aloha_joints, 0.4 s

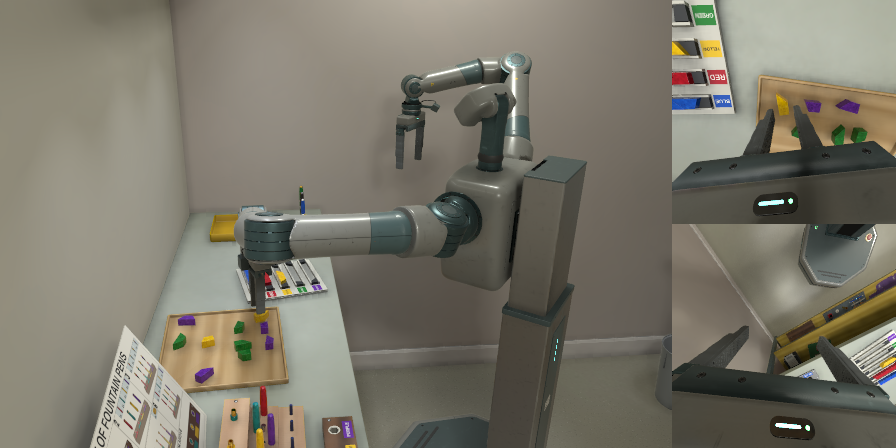R joints -18 132 29 116 -52 78 -141, 469 -358 304, 0 0 -100, 0 100 0, 128. L joints 108 62 -119 113 -87 75 -73, 535 385 54, 0 0 -100, -86 51 0, 36. Torso joints 647. Base. Camera -452 1459 886, 52 -77 -38, -83 -56 0
[1.888, 1.086, -2.071, 1.965, -1.518, 1.310, -1.268, 0.28, -0.322, 2.298, 0.512, 2.019, -0.911, 1.359, -2.459, 1.00, 0.647, 0.000, 0.000, 0.000]

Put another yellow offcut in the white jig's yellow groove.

[1.842, 1.081, -2.079, 1.958, -1.554, 1.271, -1.261, 0.28, -0.322, 2.298, 0.512, 2.019, -0.911, 1.359, -2.459, 1.00, 0.647, 0.000, 0.000, 0.000]
